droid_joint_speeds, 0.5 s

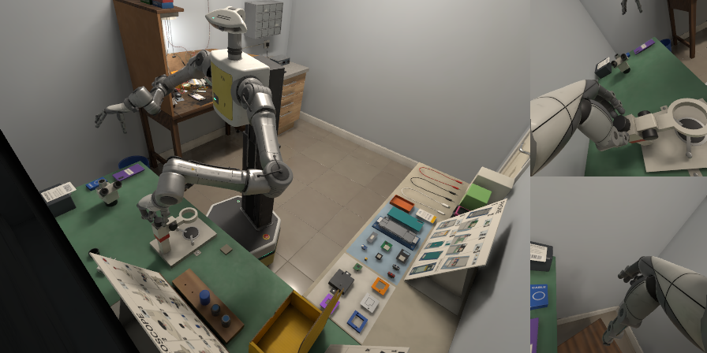R joints 29 54 -49 130 0 -92 91, 603 -278 205, 35 -3 -94, 85 -42 32, 104, tips 9 -10 133, 25 112 135, 6 113 135, -11 113 131. L joints 21 65 -11 104 92 -74 -35, 580 422 188, 0 0 -100, -51 86 0, 35, tips 14 -24 134, 26 -74 135, 6 -76 135, -11 -44 65. Torso joints 791. Base. Camera 673 1176 956, -46 -64 -62, -84 54 7

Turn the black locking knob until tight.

[0.01, 0.00, 0.00, 0.00, 0.01, 0.00, 0.00, 0.00, 0.000, 0.000, 0.000, 0.000, 0.000, 0.000, 0.000, 0.000, 0.000, 0.000, 0.000, 0.000, -0.26, -0.18, -0.04, 0.53, -1.54, -0.05, 2.27, 0.66, 0.000, 0.000, 0.000, -0.002, -0.004, 0.000, 0.002, -0.003, 0.000, 0.000, 0.002, 0.012, -0.002, 0.000, 0.000, 0.000]
